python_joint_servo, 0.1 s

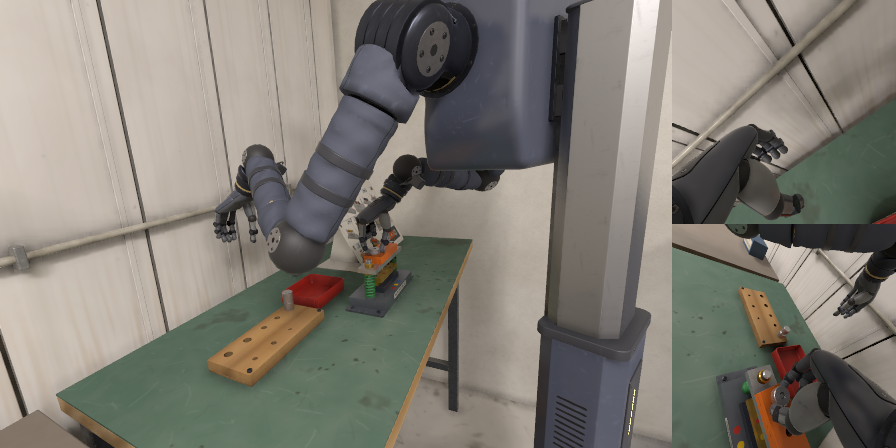R joints 38 27 -77 123 30 -67 23, 333 46 962, 0 0 -100, 45 89 0, 12, tips 15 28 124, 15 65 126, 6 45 62, -10 42 56, -22 42 50. L joints 22 22 -11 105 6 -91 34, 570 300 1014, 0 0 -100, -92 -39 0, 59, tips 15 -10 125, 21 -84 126, 4 -84 126, -12 -84 122, -28 -86 110. Torso joints 844. Base. Camera -240 598 1206, 78 -59 -21, -62 -78 -8
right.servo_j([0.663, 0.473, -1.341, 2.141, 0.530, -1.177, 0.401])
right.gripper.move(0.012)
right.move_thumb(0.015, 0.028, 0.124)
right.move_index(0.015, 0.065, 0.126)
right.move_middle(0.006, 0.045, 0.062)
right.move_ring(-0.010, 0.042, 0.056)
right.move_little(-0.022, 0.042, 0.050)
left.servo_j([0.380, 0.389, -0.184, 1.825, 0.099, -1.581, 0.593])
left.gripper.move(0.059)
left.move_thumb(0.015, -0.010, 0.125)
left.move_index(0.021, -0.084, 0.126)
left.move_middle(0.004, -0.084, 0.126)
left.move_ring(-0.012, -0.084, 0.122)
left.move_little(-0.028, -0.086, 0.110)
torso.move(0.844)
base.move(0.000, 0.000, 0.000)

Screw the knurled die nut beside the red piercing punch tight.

right.servo_j([0.500, 0.363, -1.302, 2.184, 0.139, -1.466, 0.796])
right.gripper.move(0.000)
right.move_thumb(0.016, 0.039, 0.121)
right.move_index(0.017, 0.052, 0.122)
right.move_ring(-0.010, 0.042, 0.057)
left.servo_j([0.380, 0.389, -0.185, 1.825, 0.098, -1.580, 0.593])
left.gripper.move(0.060)
left.move_middle(0.004, -0.085, 0.126)
left.move_ring(-0.012, -0.085, 0.122)
left.move_little(-0.027, -0.086, 0.110)
